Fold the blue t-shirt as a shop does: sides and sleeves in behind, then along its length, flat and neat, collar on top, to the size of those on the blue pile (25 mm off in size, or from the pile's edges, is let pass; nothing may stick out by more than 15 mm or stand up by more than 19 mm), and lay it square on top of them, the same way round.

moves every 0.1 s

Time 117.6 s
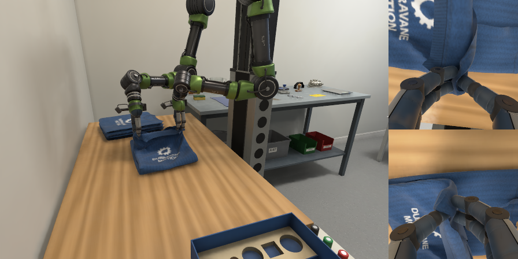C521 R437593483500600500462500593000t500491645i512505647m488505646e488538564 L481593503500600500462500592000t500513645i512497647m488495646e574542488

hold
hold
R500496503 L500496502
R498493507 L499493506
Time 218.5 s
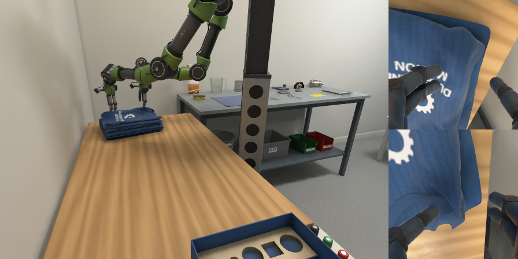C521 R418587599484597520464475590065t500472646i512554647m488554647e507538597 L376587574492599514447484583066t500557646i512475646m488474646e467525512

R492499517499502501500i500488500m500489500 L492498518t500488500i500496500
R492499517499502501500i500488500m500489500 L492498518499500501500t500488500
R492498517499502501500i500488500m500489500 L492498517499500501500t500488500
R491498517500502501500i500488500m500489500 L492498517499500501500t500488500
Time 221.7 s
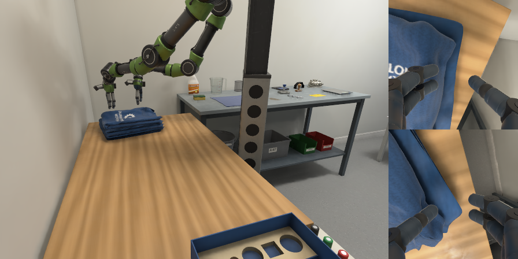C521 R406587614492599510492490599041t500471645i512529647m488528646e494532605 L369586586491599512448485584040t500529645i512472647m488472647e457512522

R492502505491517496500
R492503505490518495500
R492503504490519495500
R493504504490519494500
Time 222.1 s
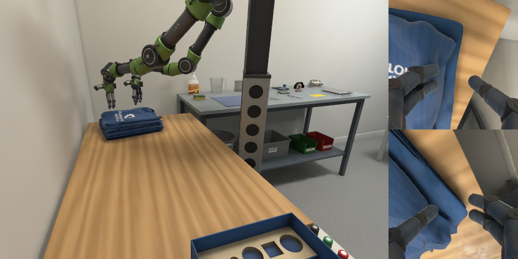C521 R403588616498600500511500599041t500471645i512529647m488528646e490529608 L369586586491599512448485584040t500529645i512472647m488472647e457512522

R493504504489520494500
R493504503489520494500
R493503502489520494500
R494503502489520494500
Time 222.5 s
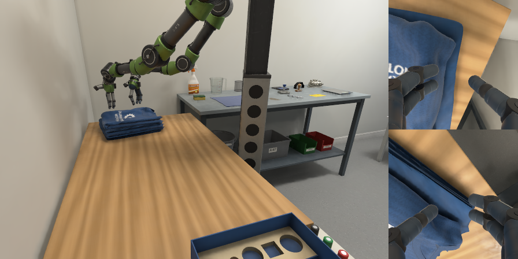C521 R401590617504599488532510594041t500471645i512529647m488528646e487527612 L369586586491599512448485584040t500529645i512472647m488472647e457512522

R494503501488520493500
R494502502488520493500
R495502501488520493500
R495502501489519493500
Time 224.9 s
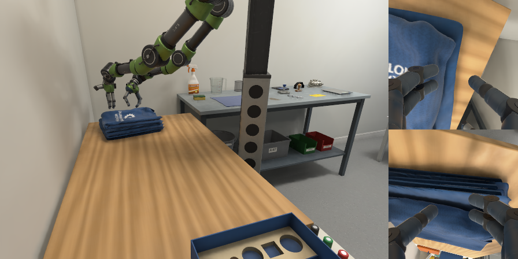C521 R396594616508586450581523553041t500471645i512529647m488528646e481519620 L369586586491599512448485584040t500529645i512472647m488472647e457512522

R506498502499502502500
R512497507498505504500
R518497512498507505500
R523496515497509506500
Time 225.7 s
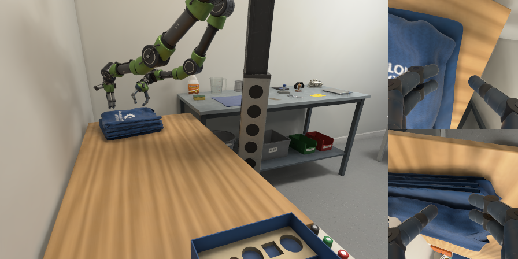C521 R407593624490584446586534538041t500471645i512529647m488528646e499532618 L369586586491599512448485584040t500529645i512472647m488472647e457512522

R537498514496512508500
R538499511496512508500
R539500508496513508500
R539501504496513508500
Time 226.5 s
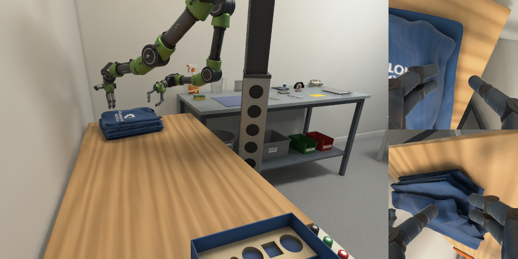C521 R429593627462575446586551510041t500471645i512529647m488528646e528543604 L369586586491599512448485584040t500529645i512472647m488472647e457512522

R530503485496512507500
R527503482497511507500
R524503480497511507500
R521502479497510507500
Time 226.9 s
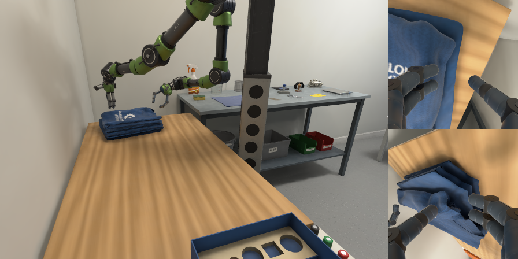C521 R437594623450570449582557498041t500471645i512529647m488528646e539544594 L369586586491599512448485584040t500529645i512472647m488472647e456512522

R517502480497510506500
R514502482497509505500
R509501487498506504500
hold
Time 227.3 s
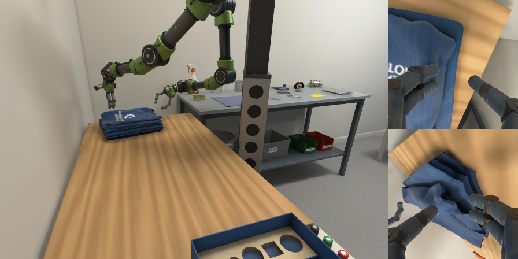C521 R441594618442566451578561490041t500471645i512529647m488528646e547543587 L369586586491599512448485584040t500529645i512472647m488472647e456512522

hold
hold
R501500499
hold
R501499499t500495500i500504500m500505500 Lt500504500i500496500m500495500
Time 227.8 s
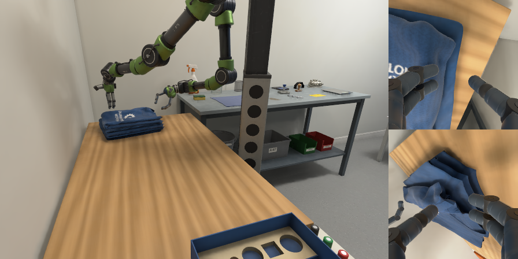C521 R441595617442565451578562489041t500471645i512529647m488528646e548543586 L369586586491599512448485584040t500529645i512472647m488472647e456512522

R500496497502498500500t500492500i500507500m500508500 Lt500511500i500488500m500488500
R499494496505495501500i500507500
R497492494507492501500
R496491494509490501500
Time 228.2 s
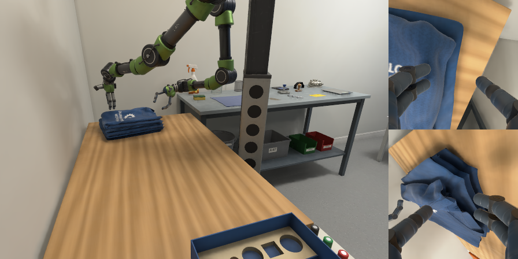C521 R441593616444567452578563496055t500463645i512535647m488535646e548543586 L369586586491599512448485584061t500540645i512461647m488461647e456512522

R495490494510489500500
R495490493511488500500
R494490492512487500500
R494491492513486500500
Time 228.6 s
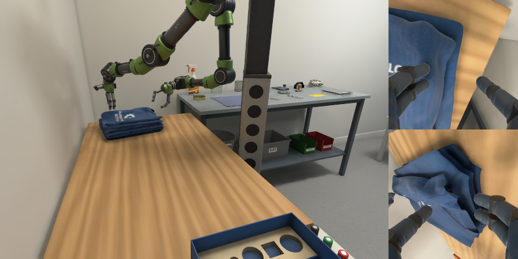C521 R439591614450573453577562513056t500463645i512536647m488536646e546543588 L369586586491599512448485584062t500540645i512461647m488461647e456512522

R494491492514485501500
R493491492514484501500
R493491492515483501500
R492492492515482501500
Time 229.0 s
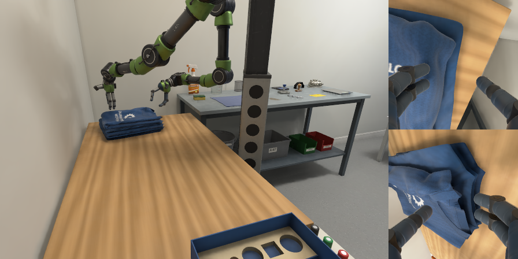C521 R437588612457579457572559536056t500463645i512536647m488536646e543543591 L369586586491599512448485584062t500540645i512461647m488461647e456512522

R492493493516482501500
R492494493516481501500
R492494493517481501500
R492495493516480501500
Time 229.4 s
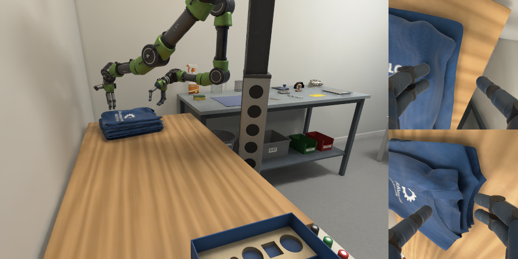C521 R434587610464586464562551559056t500463645i512536647m488536646e539544594 L369586586491599512448485584062t500540645i512461647m488461647e456512522

R492496493516480501500
R491497494516480501500
R491498494516479502500
R490499494516479502500
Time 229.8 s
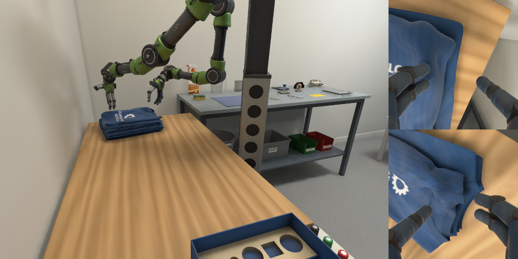C521 R431586609469591472546540579056t500463645i512536647m488536646e534543597 L369586586491599512448485584062t500540645i512461647m488461647e456512522

R490499494516479502500
R490499494516480501500
R490499495515480501500 L504498498
R491500495514480501500 L506498497
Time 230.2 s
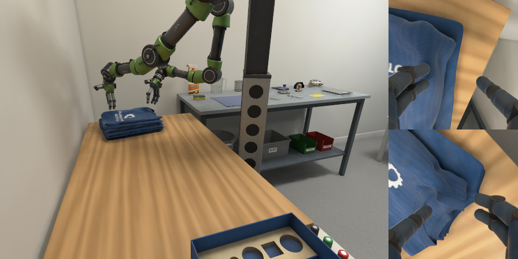C521 R429586608473594480530528591056t500463645i512536647m488536646e528543599 L369586586491599512448485584062t500540645i512461647m488461647e457512522

R490501495514480501500 L509497497499500499500
R490501494514481501500 L510497497
R490501495513481501500 L511498496
R491502495512482501500 L512498496
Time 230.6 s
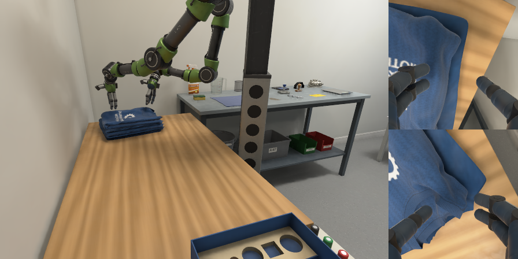C521 R425587606475596489507513599056t500463645i512536647m488536646e522542601 L372586585491599511448486584062t500540645i512461647m488461647e459515521

R491501495512483501500 L511499496500501499500
R491501495511484500500 L512500496
R491501495511484500500 L510501496
R491500495510485500500 L510503496500501499500
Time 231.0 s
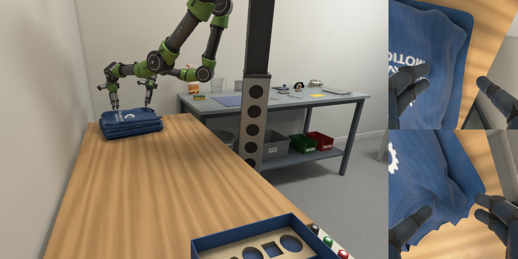C521 R422588606476597496491502600056t500463645i512536647m488536646e517541601 L375586584492599511448487585062t500540645i512461647m488461647e462518519

R492500495509486500500 L509504497
R493499496509488500500 L508505498500501499500
R494499496508489500500 L507506498
R494499496507490500500 L506508498500501499500
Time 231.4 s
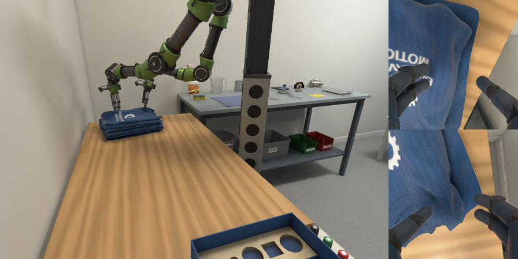C521 R419588604476597503476491597056t500463645i512536647m488536646e513540601 L378588584493599511449487585062t500540645i512461647m488461647e464520519

R495499496506491500500 L505509498
R495501496505491499500 L504510498499501499500
R495509497504491495500 L503510498
R494517497502491492500 L503511499
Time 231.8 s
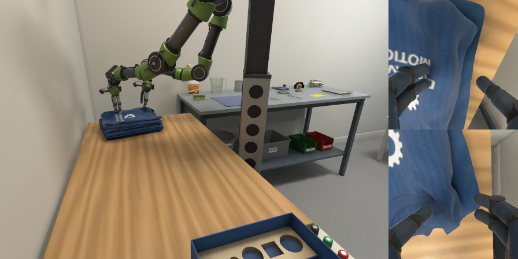C521 R418589604478597505467487593056t500463645i512536647m488536646e510539600 L379591583494599510450489586062t500540645i512461647m488461647e463519519

R495521498501493492500 L502511499500500499500
R498521498 L501511499
R500516499 L501510499500501499500
R501512499 L501509499500501499500
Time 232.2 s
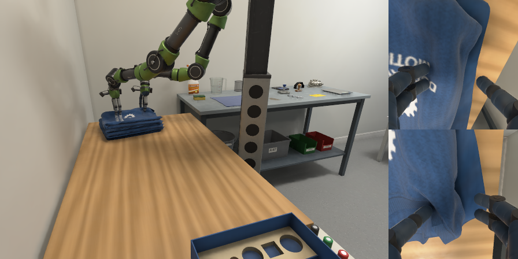C521 R417596603483598505461489592056t500463645i512536647m488536646e505537601 L379595583496599510450489586062t500540645i512461647m488461647e462518520

R501508499 L502508499
R501505499 L502507499
L502505499
R501501499 L501502499
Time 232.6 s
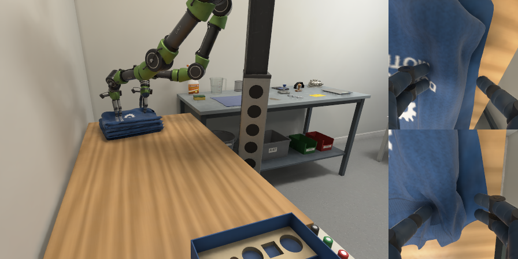C521 R417598603483598505461489592056t500463645i512536647m488536646e505537601 L379597583496599510450490586062t500540645i512461647m488461647e461516520

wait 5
R500500500
hold
hold
hold
Li500499499
hold
hold
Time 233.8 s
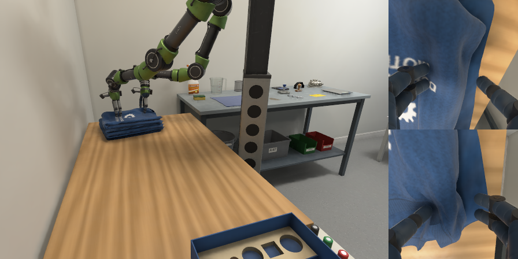C521 R416598603483598505461489592056t500463645i512536647m488536646e504537601 L379598583496599510450490586063t500540645i512460646m488461647e460516520

R502500498t500505500i500495500m500495500 L502499498t500495500i500505500m500505500
R502500497 L502499497
R503500496t500505500i500495500 L503500496t500495500i500505501m500505500
R502499496t500505500i500495500m500496500 L503499495500500500500t500495500i500505500m500505500
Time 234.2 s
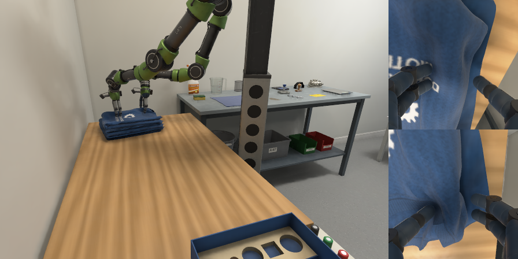C521 R417598603483598505461489592047t500468645i512531647m488531646e505537601 L379598583496599510450490586053t500535645i512465646m488465647e461517520

R502500496t500505500i500495500m500496500 L504500495t500495500i500505500m500505500
R502500495t500505500i500495500m500496500 L504499495t500495500i500505500m500505500
R503500495t500505500i500495500m500496500 L504500495t500495500i500505500m500505500
R503500495t500505500i500495500m500496500 L503500495t500495500i500505500m500505500
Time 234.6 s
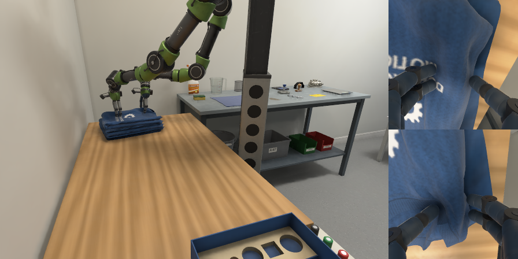C521 R417598601483598505461489592036t500473645i512525647m488527646e505538600 L380598581496599510450490586042t500529645i512470646m488471647e462518519

R503500495t500505500i500495500m500496500 L503499496t500495500i500505500m500505500
R502500495t500505500i500495500m500496500 L503500496t500495500i500505500m500505500
R502500495t500505500i500495500m500496500 L504500496t500495500i500505500m500505500
R502500496t500505500i500495500m500496501 L504500495t500495500i500505500m500505500
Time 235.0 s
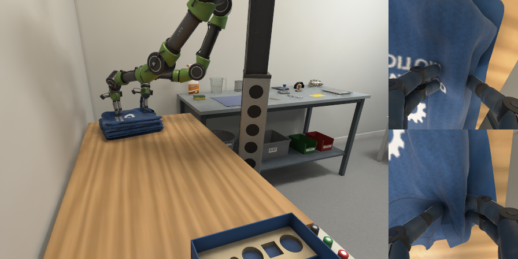C521 R418598600483598505461489592025t500478646i512520647m488522646e506538600 L381598580496599510450490586031t500523645i512475646m488476647e463520518

R503500496t500505500i500495500m500496501 Lt500495500i500505500m500505500
R503500496t500505500i500495500m500495500 L503499495t500495500i500505500m500505500
Rt500505500i500494500m500494500 L503499496t500495500i500505500m500505500
Rt500506500i500494500m500494500 L503500495t500495500i500505500m500506500
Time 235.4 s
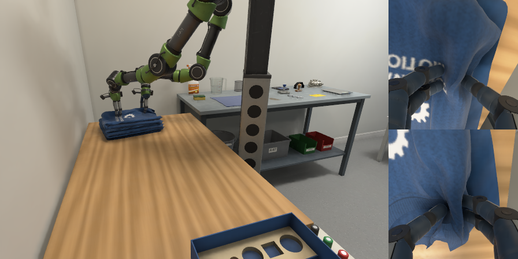C521 R418599599483598505461489592017t500483646i512515647m488518647e507538599 L381598579496599510450490586022t500519646i512480647m488480647e465521517

Rt500506500i500494500m500494500 L503500496t500495500i500505500m500506500
Rt500506499i500493499m500494499 Lt500495500i500505500m500506500
Rt500507499i500493499m500493499 L502500498t500494500i500505500m500506500
Rt500502499i500492499 Lt500494500i500506500m500507500
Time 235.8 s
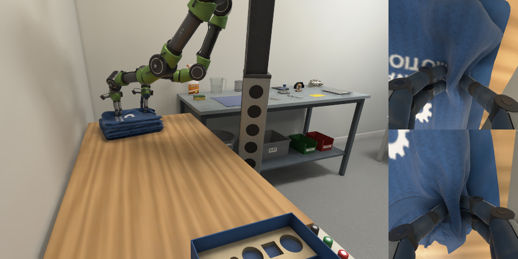C521 R418598599483598505461489592009t500486647i512511648m488513647e507538599 L382598578496599510450490586013t500515646i512484647m488485648e465522516

Ri500497499m500494500 Lt500496499i500506499m500508499
Rm500493500 Lt500498499i500507500m500509499
Rm500493499 Li500507499m500505498
Rm500492499 L501500499i500507499
